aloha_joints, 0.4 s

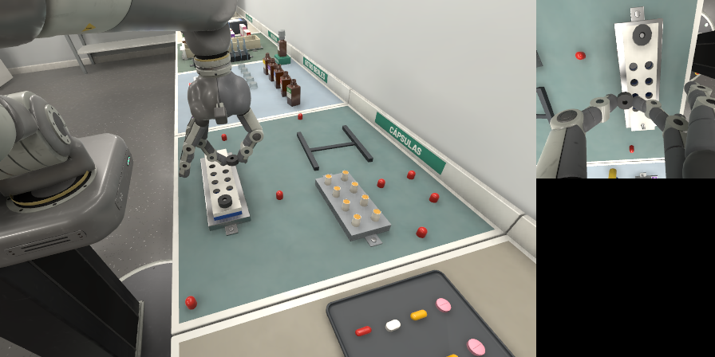R joints 79 60 106 136 -86 95 -141, 395 -4 85, 0 0 -100, -99 17 0, 20, tips 0 -24 175, 30 98 175, 0 20 177, -30 95 176. Torso joints 665. Base. Camera 361 -472 407, 18 74 -65, 96 -28 -6
[1.380, 1.040, 1.858, 2.368, -1.502, 1.653, -2.461, 0.13, 0.000, -0.024, 0.175, 0.030, 0.098, 0.175, 0.000, 0.020, 0.177, -0.030, 0.095, 0.176, 0.665, 0.000, 0.000, 0.000]

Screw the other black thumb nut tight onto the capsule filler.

[1.201, 1.039, 1.890, 2.416, -1.478, 1.639, -2.763, 0.04, 0.000, -0.014, 0.172, 0.030, 0.098, 0.175, 0.000, 0.004, 0.171, -0.030, 0.095, 0.176, 0.665, 0.000, 0.000, 0.000]
